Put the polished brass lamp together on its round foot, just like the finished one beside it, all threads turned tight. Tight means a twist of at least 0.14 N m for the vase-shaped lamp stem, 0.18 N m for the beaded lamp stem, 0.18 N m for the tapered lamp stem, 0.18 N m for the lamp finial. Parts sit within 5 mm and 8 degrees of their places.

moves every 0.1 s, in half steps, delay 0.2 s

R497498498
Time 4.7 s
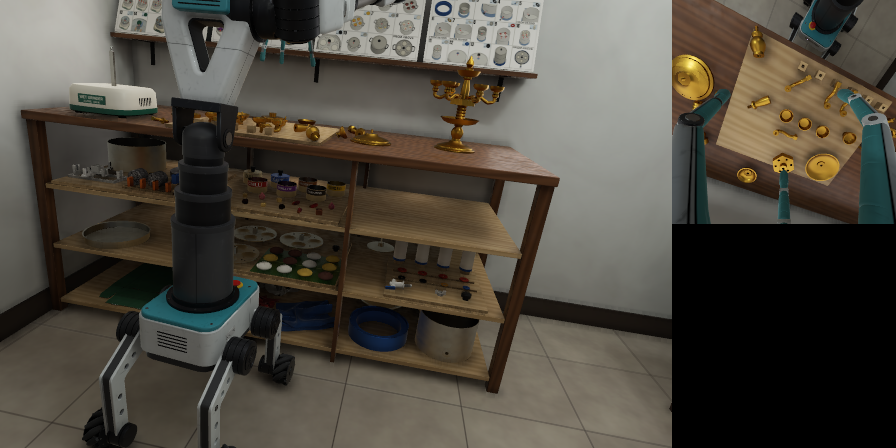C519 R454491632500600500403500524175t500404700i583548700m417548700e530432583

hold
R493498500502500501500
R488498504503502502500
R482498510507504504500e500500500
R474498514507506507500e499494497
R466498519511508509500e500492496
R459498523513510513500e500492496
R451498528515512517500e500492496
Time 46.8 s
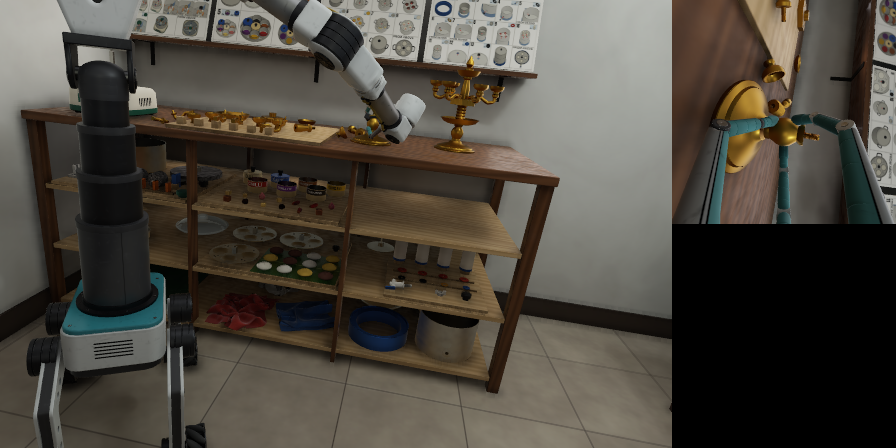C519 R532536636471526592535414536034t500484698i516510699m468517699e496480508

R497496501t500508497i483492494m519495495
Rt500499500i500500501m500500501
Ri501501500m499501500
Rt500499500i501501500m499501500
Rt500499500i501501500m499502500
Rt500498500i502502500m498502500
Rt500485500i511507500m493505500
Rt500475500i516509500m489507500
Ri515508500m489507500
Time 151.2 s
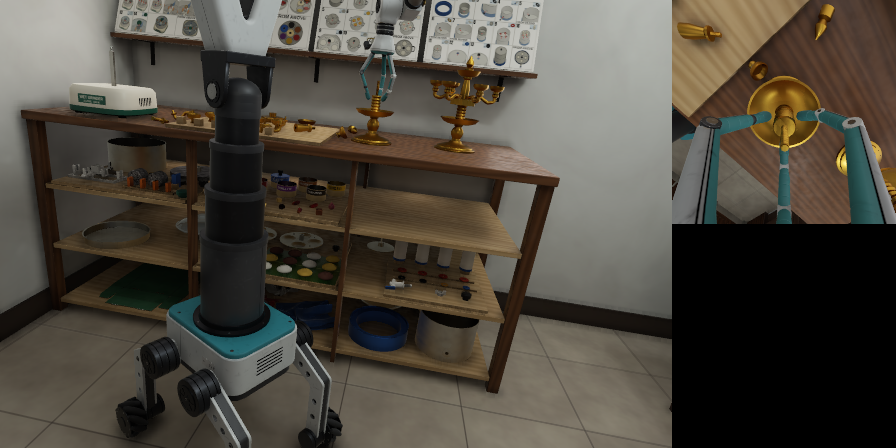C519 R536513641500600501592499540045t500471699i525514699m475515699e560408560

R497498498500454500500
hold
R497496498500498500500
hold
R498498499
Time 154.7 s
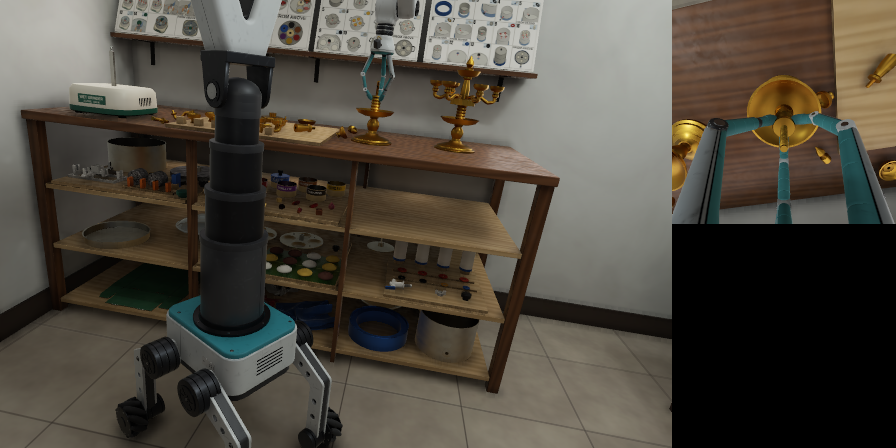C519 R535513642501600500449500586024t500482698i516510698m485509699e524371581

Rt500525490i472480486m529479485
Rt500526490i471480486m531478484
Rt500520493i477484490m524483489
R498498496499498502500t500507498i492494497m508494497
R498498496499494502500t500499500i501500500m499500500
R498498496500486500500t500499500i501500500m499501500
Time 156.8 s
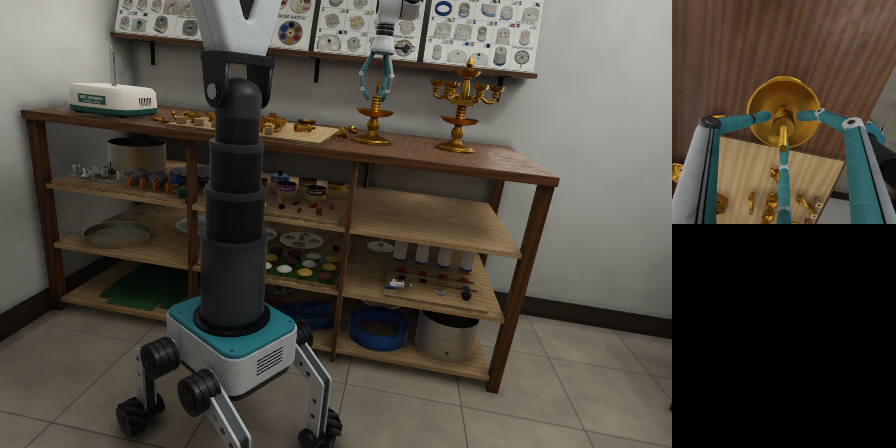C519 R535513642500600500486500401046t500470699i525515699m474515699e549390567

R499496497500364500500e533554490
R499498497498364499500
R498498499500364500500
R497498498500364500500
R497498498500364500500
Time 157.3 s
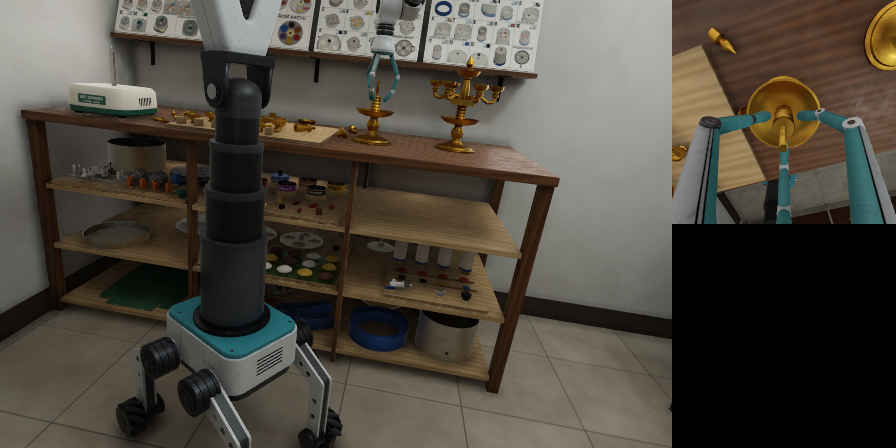C519 R536513642500600500571500429046t500470699i525515699m474515699e555400563

R498498496501364498500e518544497
R498498499501364498500
R498498499501364498500
R498498499498364499500
R497498498498372499500e511536502
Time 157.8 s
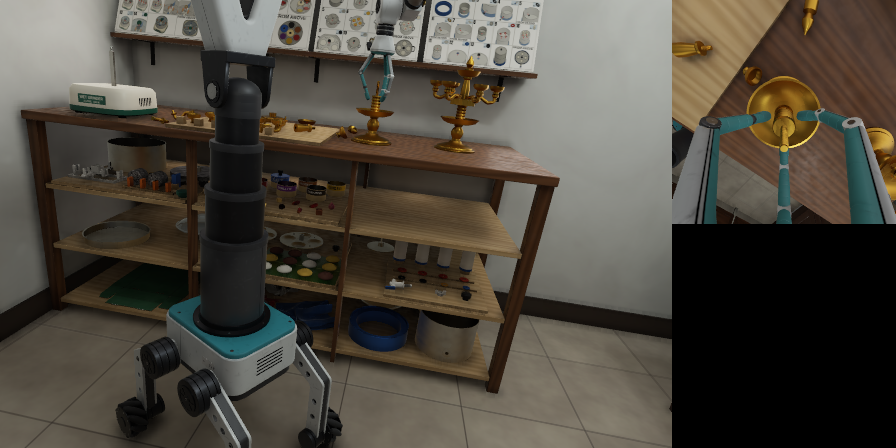C519 R536513642500600501594499535046t500470699i525515699m474515699e559407560

R497498498500412500500
R499498497500454500500
hold
R498496499
hold
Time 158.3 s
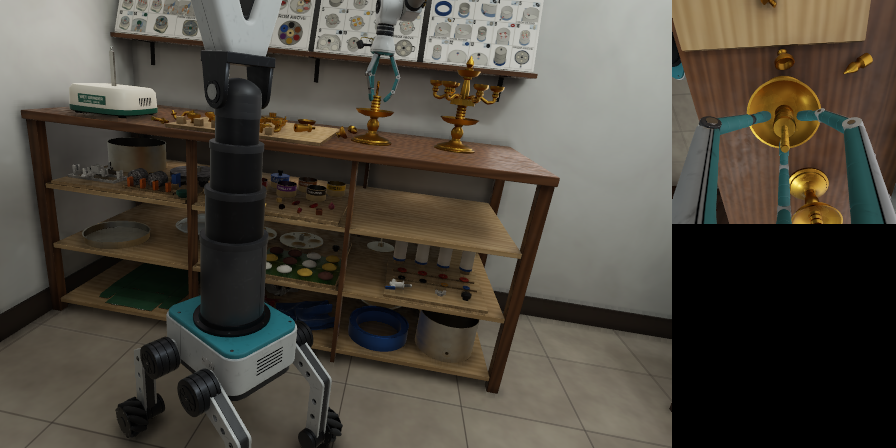C519 R536513641500600500566500576046t500470699i525515699m474515699e561411559

R498496499500502500500t500502500i498499500m502499500
R498498499500506500500t500505500i496498500m504498500
R498498499500510500500
R497498498500518500500t500505500i496498500m503498500
R497498498500532500500t500505500i496498500m503498500
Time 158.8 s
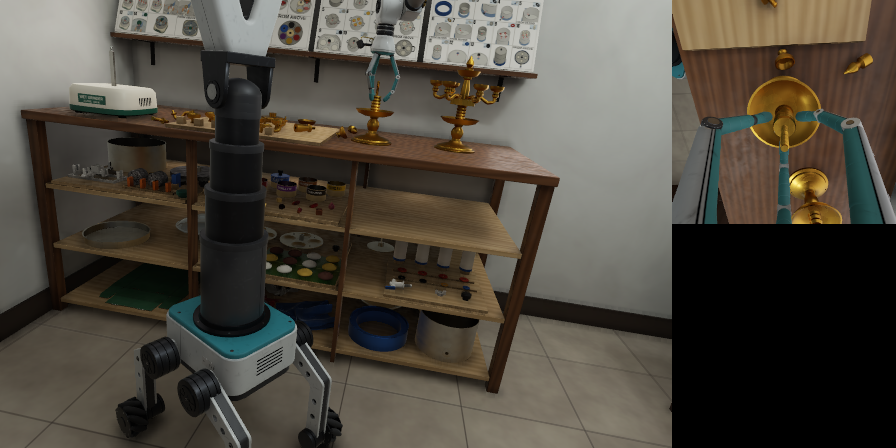C519 R536513642500600500568500573038t500475699i522513699m478513699e561411560

R497498498500570500500i496498500m503498500
R498498499500608500500t500504500i496498500m503498500e491484513
R498498499500636500500t500505500i501500500m503498500
R498498499500644500500t500499500i500501500m503498500
R501498498501646498500t500505498i491496497m506496498e485474516
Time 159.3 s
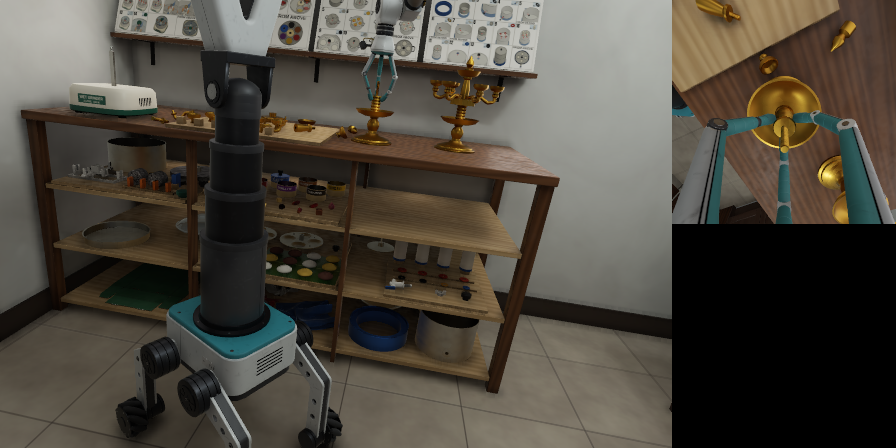C519 R535513641500600500597500525030t500480700i520510700m481511699e559407561

R500498500500648500500t500507498i487494497m507496498
R498498499500648500500t500509498i491495498
R498500499500648500500i493496498
R498500499500646500500i494496498m505496498
R499500497500648500500i493495498m506495498e474468522
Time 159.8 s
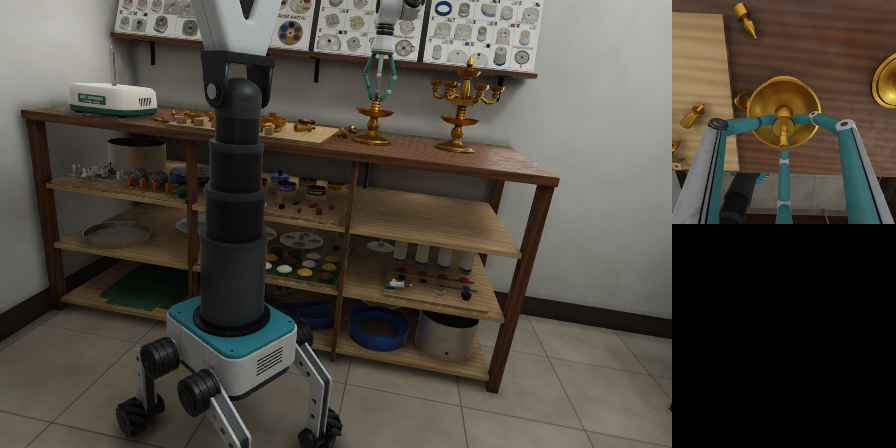C519 R535513642500600500565500424026t500481699i517510699m483510699e555399563

R499500497500648500500
R499500497500648500500
R499500497500646500500
R499500497500646500500e464464529
R499500497500648500500
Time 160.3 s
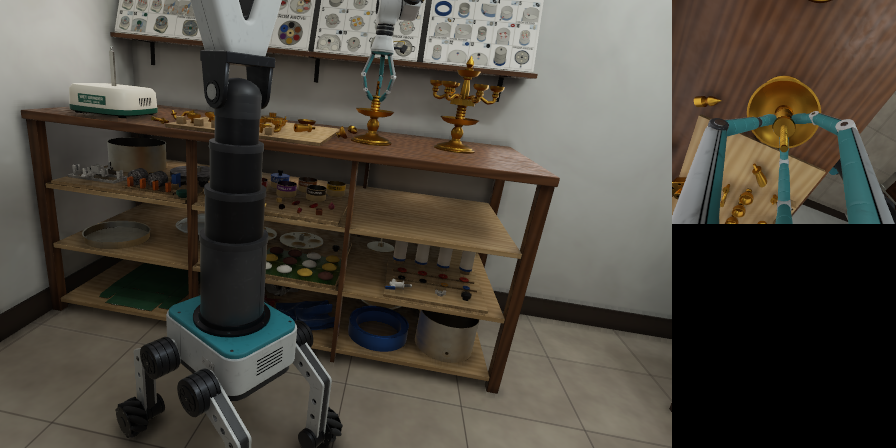C519 R535513642500600500450500413026t500481699i517510699m483510699e548389567

R499500497500648500500i494494498m506494498
R499500497500648500500
R498500496502646501500
R499500497502648501500e451472535
R499500497502648501500
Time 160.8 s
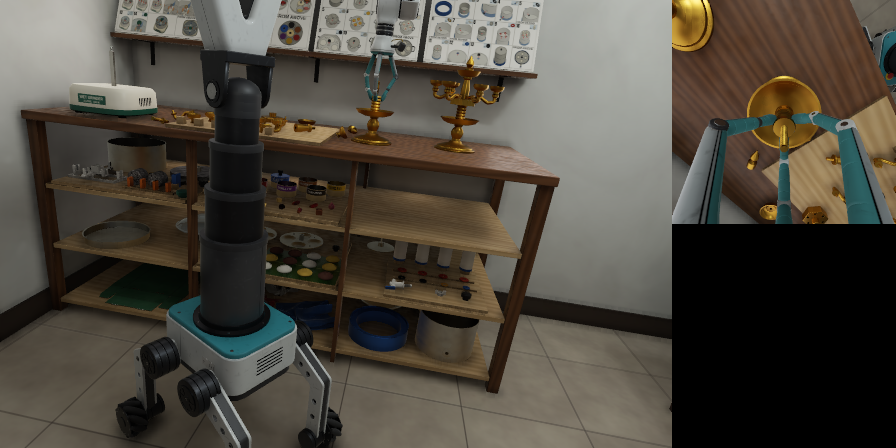C519 R535513642500600500400500496026t500481699i517510699m483510699e537379574

R499500497500648500500
R499500497500638500500
R499500497500598500500m505493498
hold
hold
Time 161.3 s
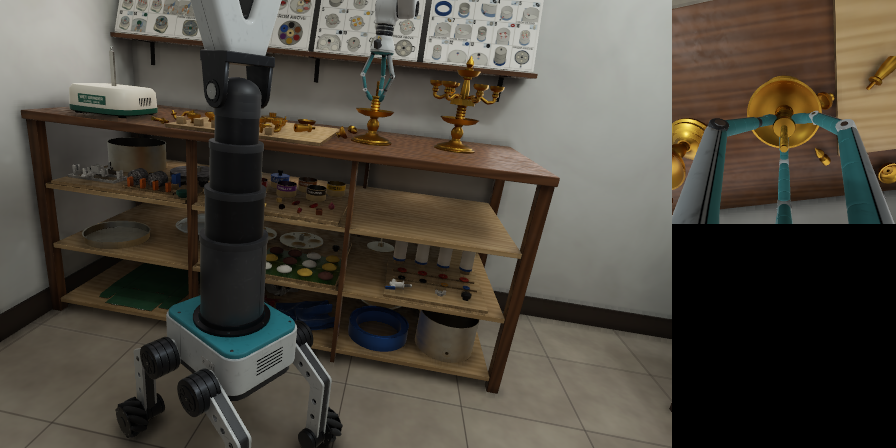C519 R535513642501600500446501584026t500481699i517510699m483510699e524372581

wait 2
Rt500504499i497497499m502497499
R499498497500494500500t500501500i500500501m500501500
R498498499500486500500t500499500i501500500m499501500e517516499
R497498498500470500500t500498500i501501500m498501500
R497498498500436500500t500497500i502501499m498501500
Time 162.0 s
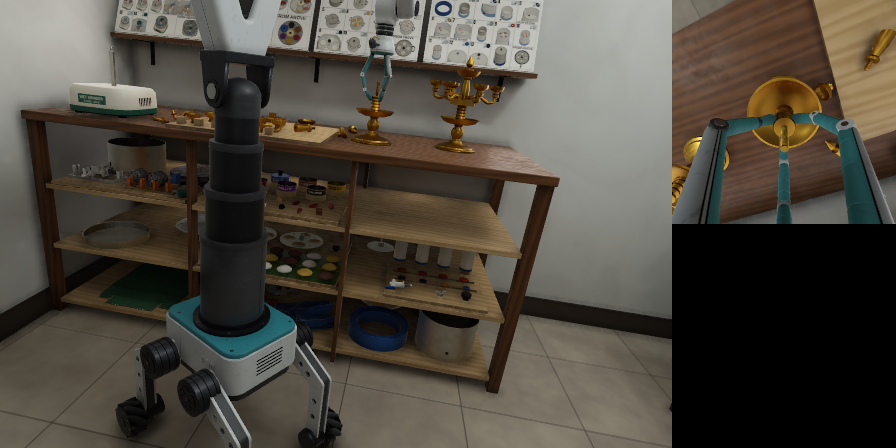C519 R536513642501600500449500586028t500480699i519511700m483511699e524372581

R499496497500400500500t500497500i503501500m498501500
R498494499500374500500t500492500i506503500m494503500
R499494497500366500500i505503500
R498494499500364500500
R499496497500364500500t500499500m498501500e560550477
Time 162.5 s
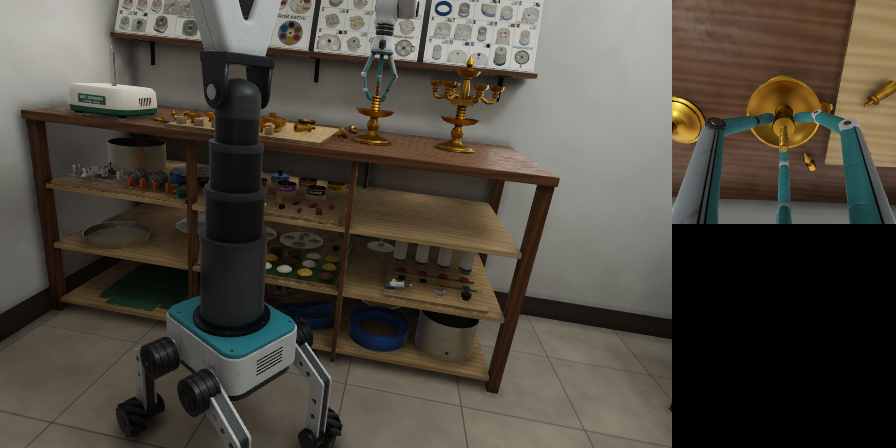C519 R535513642500600500409500541040t500473699i523513699m478513699e533377575

R499498497500364500500
R499498497501364498500
R498498499501366498500
R497498498499366497500
R497498498499364497500e544556488
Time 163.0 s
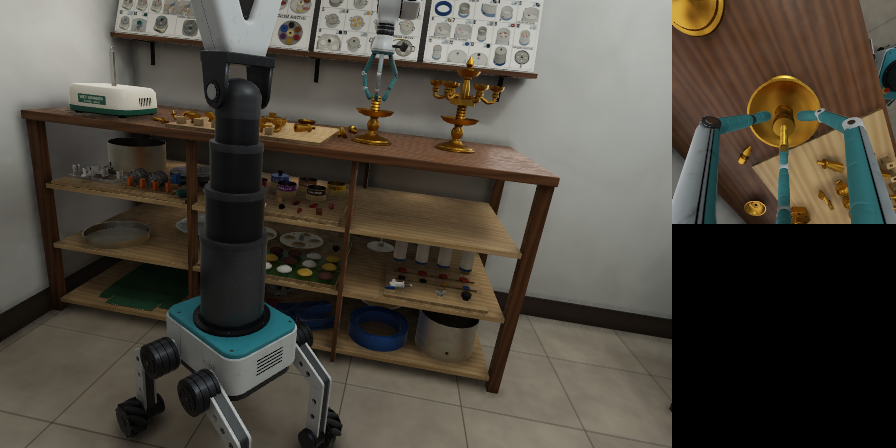C519 R536513642500600501418500442046t500470699i525514699m475514699e545385569

R498498499499364497500
R498496499500364500500
R499496497500364500500
R498498496500364500500
R499498497501364498500
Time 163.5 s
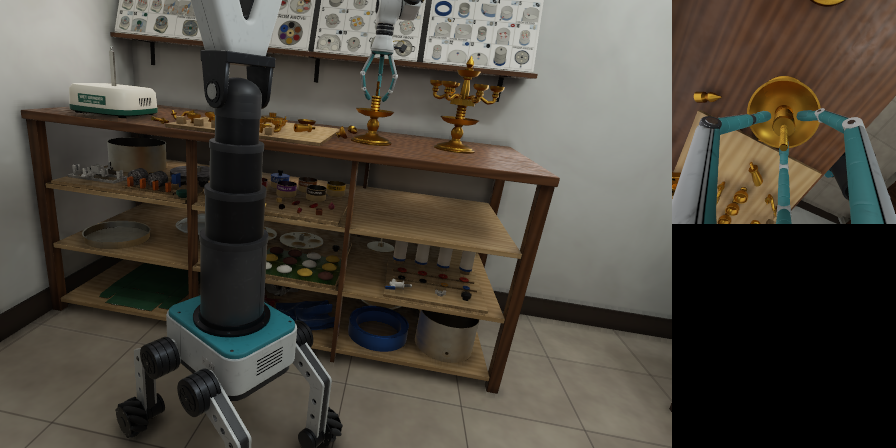C519 R535513642500600500507500400046t500470699i525514699m475514699e553395564

R498498499499364497500
R498498499499364497500e522550500
R497498498498364499500
R497498498500364500500
R498498499500364500500
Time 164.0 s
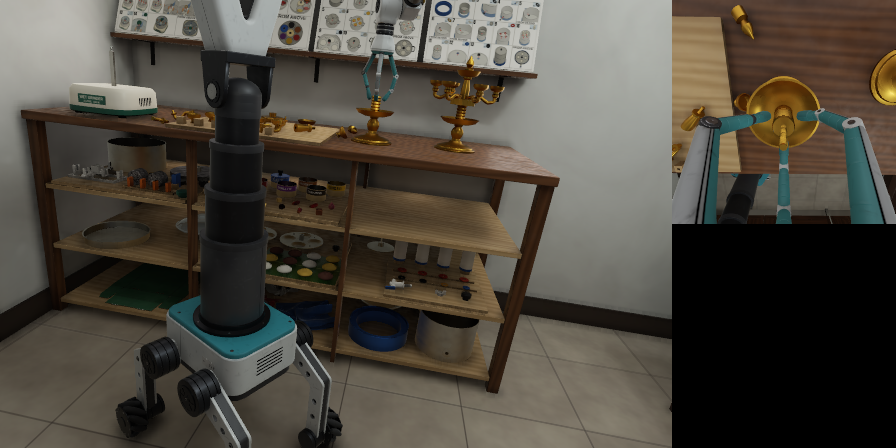C519 R535513642501600500594500465046t500470699i525514699m475514699e558404561

R498498499500364500500
R498498499498364499500
R498498499500372500500e511536502
R497496498500410500500
R498496499500454500500
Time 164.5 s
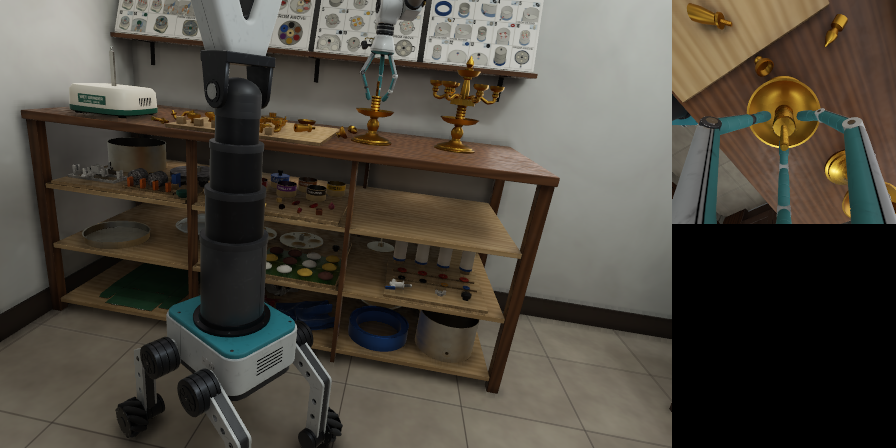C519 R535513642500600500584500554046t500470699i525514699m475514699e560410560

hold
R498498499
hold
Rt500503500i498499500m502499500
R497498498501504498500t500505500i496498500m504498500
